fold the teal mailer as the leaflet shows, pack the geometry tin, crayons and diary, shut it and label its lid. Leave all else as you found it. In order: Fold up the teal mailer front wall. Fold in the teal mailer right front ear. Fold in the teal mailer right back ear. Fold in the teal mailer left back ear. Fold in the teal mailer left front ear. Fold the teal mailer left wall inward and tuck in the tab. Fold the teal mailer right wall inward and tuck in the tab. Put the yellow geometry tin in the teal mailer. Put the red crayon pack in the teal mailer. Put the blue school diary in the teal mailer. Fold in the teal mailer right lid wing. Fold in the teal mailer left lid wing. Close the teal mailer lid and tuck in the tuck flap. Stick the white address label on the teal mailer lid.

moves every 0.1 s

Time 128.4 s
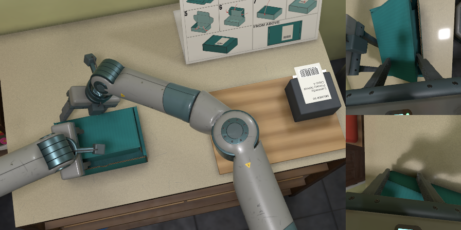C571 R433821357456589489586545521080e538750323 L442806331504596529523527407076e380708260

hold
hold
L501503500496501499500
L501506500491501498500
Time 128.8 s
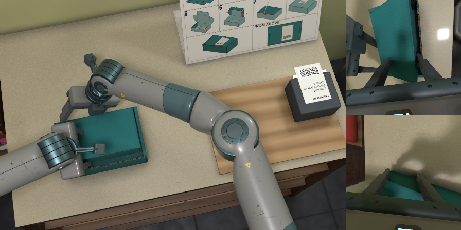C571 R433821357456589490586545521080e538750323 L442807331505596526523525406076e381709260

L502506495487501497500
L503504489486500497500
L505503481489500498500
L507505475
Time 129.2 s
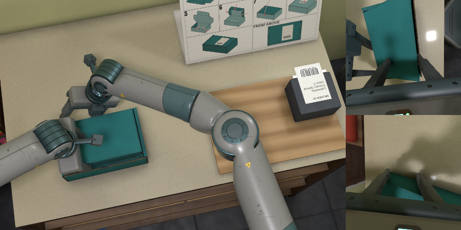C571 R433822357456589489586545522080e538750323 L443808328507599514523512403077e381711262

L507507472
L507510473e497501498
L505512480e499503501
L504514486e500506504
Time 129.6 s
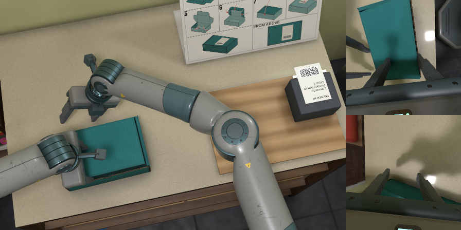C571 R433821357456589489586545522080e538750323 L445810320507599514523512403078e380710260

L502516492e500510506
L501516494e500511506
L501517494e500511506
L501516494
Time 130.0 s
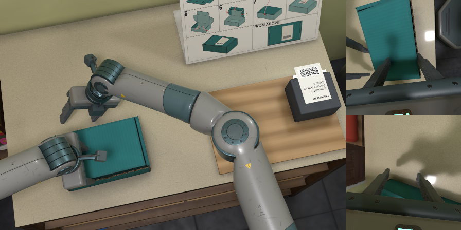C571 R433821357456589489586545522080e538750323 L445811320507599514523512403078e380711261

L501515494496500499507
hold
R501499500
hold
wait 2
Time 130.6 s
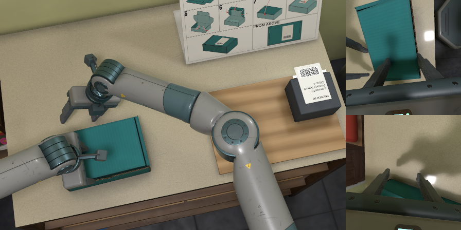C571 R434821357456589489586545522080e538750323 L445811320507599513523511403078e380711261

hold
hold
hold
R500500500
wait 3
L501508496494498498500
L502502497489497497500
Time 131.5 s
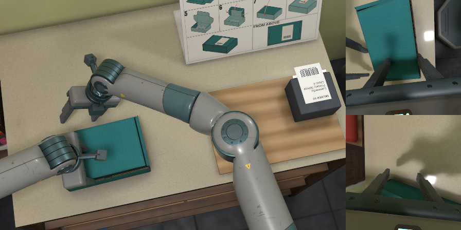C571 R433821357456589489586545522080e537750323 L445811320507599513523511403079e380711261

L502501497483497496500
L502502496478497494500
L502506496477498494500
L502509496479499494500
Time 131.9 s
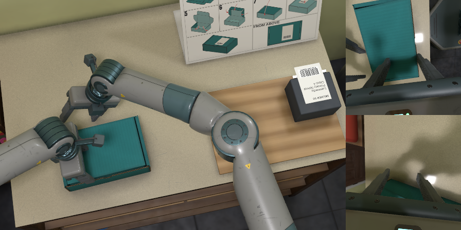C571 R433821357456589489586545522080e537750323 L445810320512599496526493404076e382714265

L502509496485500496500
L502506496493500498500
L501504496500500500500
L501500497504500501500
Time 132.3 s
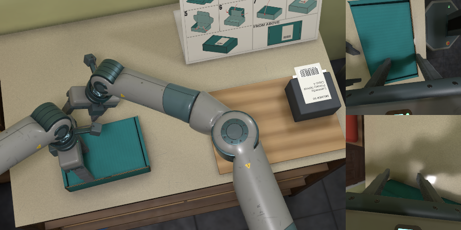C571 R433821357456589489586545522080e537750323 L445810320514598487526483405075e383717267

L501496497507500502500e497489492
L501492497508500502500
L502491497506500501500
L502494498
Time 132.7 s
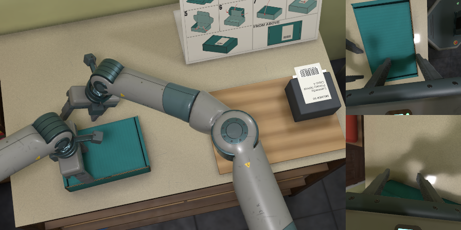C571 R433822357456589489586545522080e538750323 L445809319512599496526493404075e382712264

hold
hold
hold
hold
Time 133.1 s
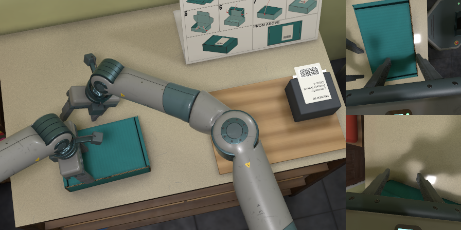C571 R433822357456589489586545522080e538750323 L445808319512599496526493404075e382712264

hold
R502498498 L502499498
hold
hold
R501499499
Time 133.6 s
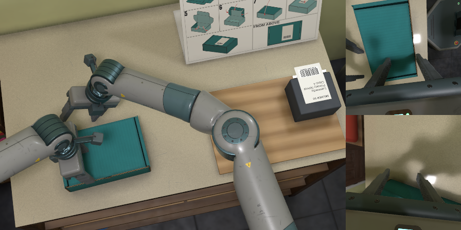C571 R433821357456589489586545522080e538750324 L445808319512599496526493404075e382712264

hold
hold
R501482500500500500460 L501488499500500500460
R502464501 L501477499500500500460
R509444501499502499500 L501468500500500500460
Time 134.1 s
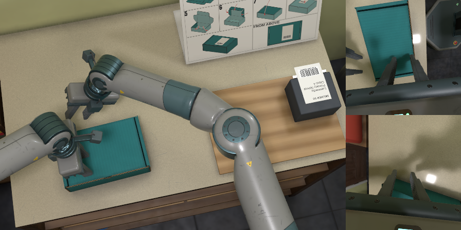C571 R433814357456589489587545521040e538747324 L445804319512599496526493404030e382711263

R521438500498505497500 L501467499500500500486
R541446499495510494500 L501469499
R560462497493515492500 L501472500500501501500e504487496
R574476496491519490500 L502481505501508501500
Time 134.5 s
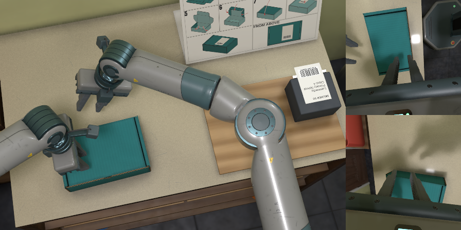C571 R448797357461592490592540507040e548734325 L445793319512599496525493403025e382706260

R580483495491521489500 L502490511501516501500
R581487494490521489500 L502497516502523501500
R580488494490521489500e554476496 L500500518502526501500
R581489494490521488500e551479494 L500500519502528501500
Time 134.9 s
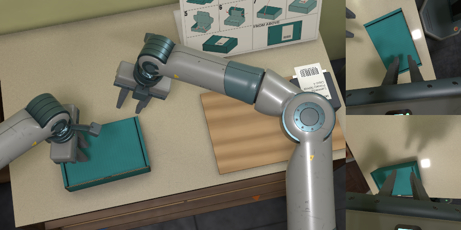C571 R472793356469594489594529482040e570724325 L445792324510599495502495400025e385707263

R581487494490521488500e548481492 L500500519502528501500
R582488494490521488500e549486490 L501499519502528501500
R581488494490521488500e546489489 L501500519502528501500
R581489495490521488500e544489487 L501499519503528501500
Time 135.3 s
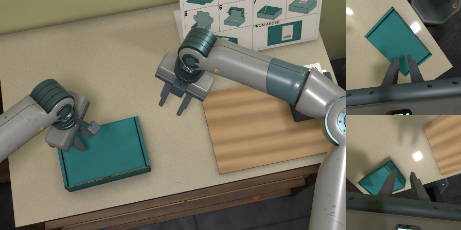C571 R504788354480597485587511453040e589717322 L445792332507600494464497407025e388711269

R581490495489521488500 L500499519503527501500
R581493498489522488500 L500499519503527501500
R581497501490522488500 L500499520502527501500
R581501504490522488500 L500500519502528501500
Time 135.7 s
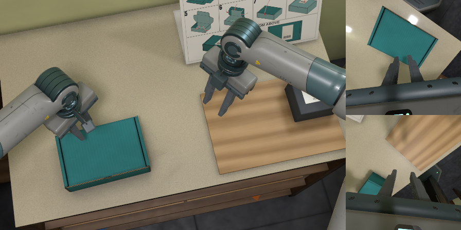C571 R532786355488597477572493431040e605715316 L445792339505600495435499424025e392714273

R581504506490522487500 L500500519503528501500e514506513
R581505507490522487500 L500500519503528501500e514507513
R581505507490522487500 L500499519503528501500e514508513
R581506507490522488500 L500499519502528501500e514510513
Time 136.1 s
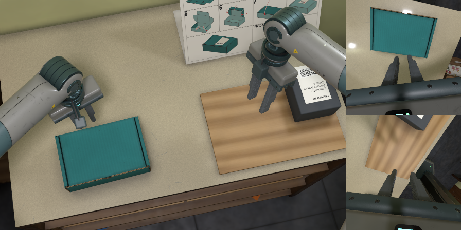C571 R557787357493595469552477418040e616716312 L445792345502600496415500447025e396716277

R581506507490522488500 L500499519502528501500e514509512
R581506507490522488500 L500500519502528501500
R580505508490522487500 L499500518503527501500
R577505507490521487500 L499499518503526501500
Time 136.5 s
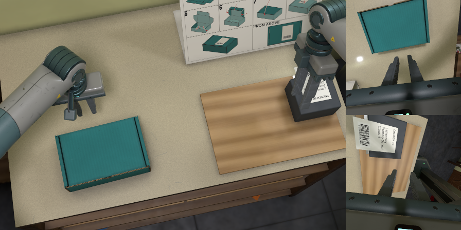C571 R585789361496591459524461411040e623720310 L445792353501600498402500478025e400719281

R573505506491520488500 L499499515502523500500
R562504505493517490500 L499500510501515500500
R549503503495513492500 L499500504501507500500
R529501501497507494500
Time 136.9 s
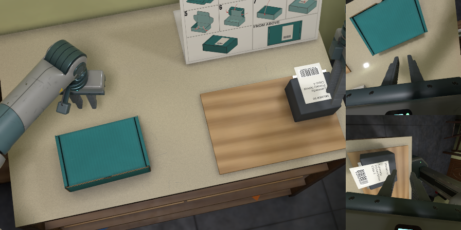C571 R608791363496587451500451413040e623725311 L445793357500600500400500499025e403721283

hold
hold
R500499499500500499500
hold
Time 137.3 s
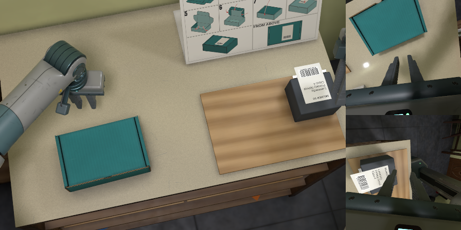C571 R611791363498587450496450413040e622726312 L445793357500600500400500500025e402721283

hold
hold
hold
R498499498 L498499498
R497499499
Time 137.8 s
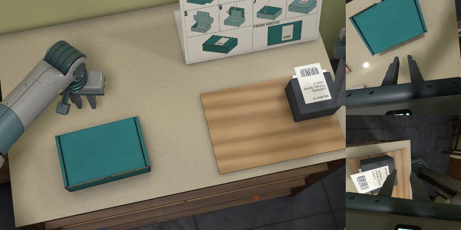C571 R611791363498587450496450413040e622726312 L445792357500600500400500499025e402721283

Re492499504
L499499499
R499498498
hold
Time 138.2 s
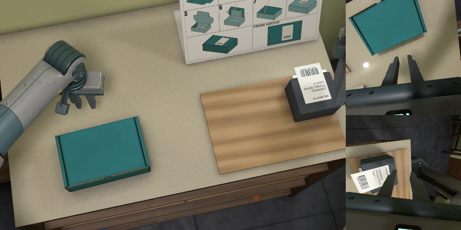C571 R611791364498587450496450413040e621725312 L445792357500600500400500499025e402721283

hold
B500496504
B499485515
B499470531
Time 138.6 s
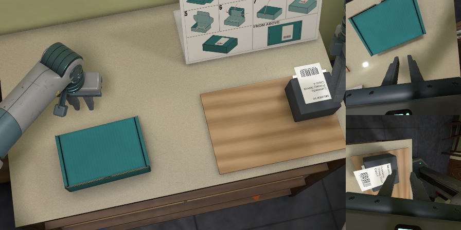C571 R609791367500587450499450413040e622725314 L443793355500600500400500496025e403721281

B500456544
B500447552
L502499500 B500444555
B500448552
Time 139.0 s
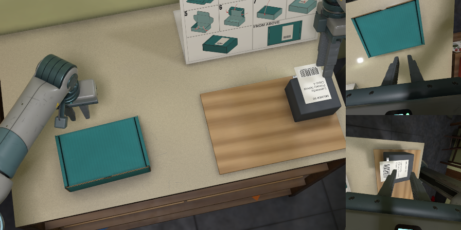C571 R603792386507587451512450414040e622725334 L441792349500600500402500481025e411721269

B500457543
B500470531
B500486516
hold
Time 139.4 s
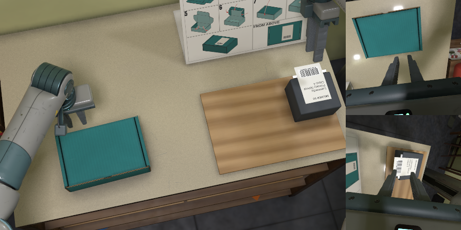C571 R598792395511587451519450416040e621724347 L439792345500600500404500473025e417721261

hold
hold
hold
hold
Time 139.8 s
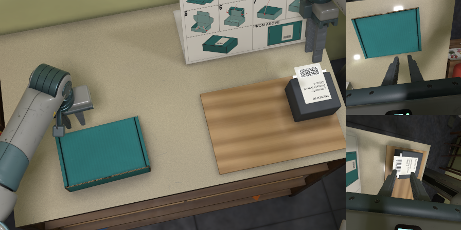C571 R598791394511587451519450415040e621725347 L439792345500600500404500473025e417721261

hold
hold
hold
hold
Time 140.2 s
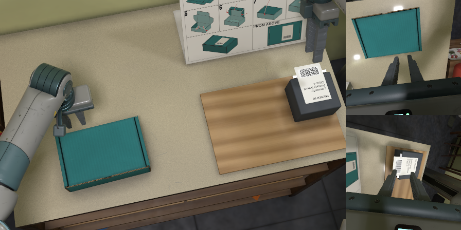C571 R598791394511587451519450415040e621725347 L439792345500600500404500473025e417721262

hold
R500511498
R501523497
R501533495
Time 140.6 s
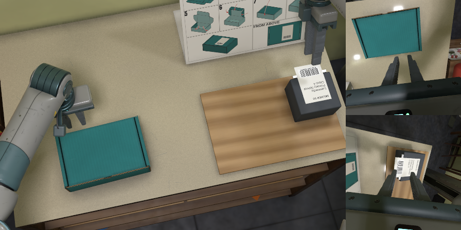C571 R598795394511587451519450415040e622726347 L439792345500600500404500473025e417721262

R501536493500499500500
R502534490
R502529488
R502518488
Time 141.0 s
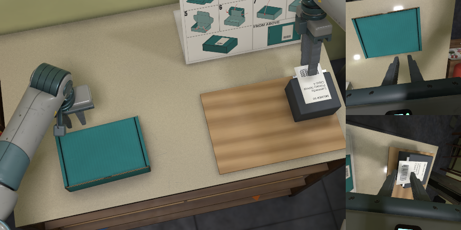C571 R599808391512586451519450416040e625731347 L439792345500600500404500473025e417721262

R502507489
R502494491
R501486492
R501483491
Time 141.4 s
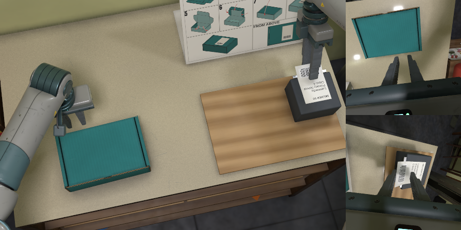C571 R599808389512587451519450416040e629730346 L439792345500600500404500473025e417721262

R501484491
R501489493
hold
hold
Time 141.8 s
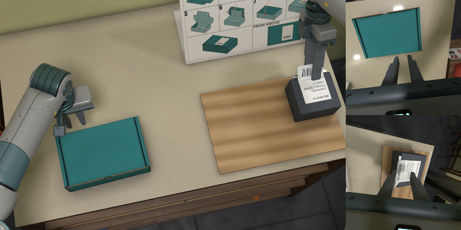C571 R600804387512587451519450416040e631728345 L439792345500600500404500473025e417721262

R499498499
hold
hold
hold
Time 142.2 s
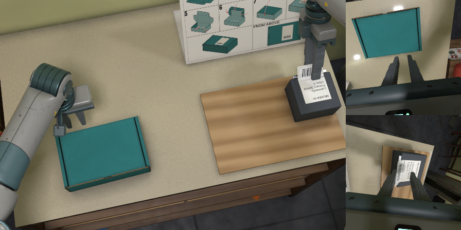C571 R600804387511587451519450416040e631728345 L439792345500600500404500473025e417721262

R500498498500500500460
hold
hold
R500499498
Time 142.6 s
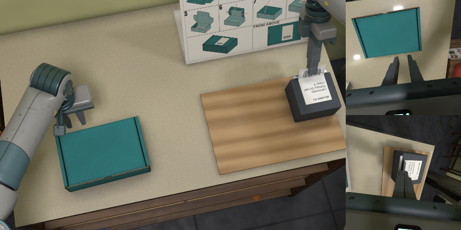C571 R599804387511587452519450415000e631728345 L439793345500600500404500473025e417721262

hold
R500499497500500500500
R500493497
R500484495
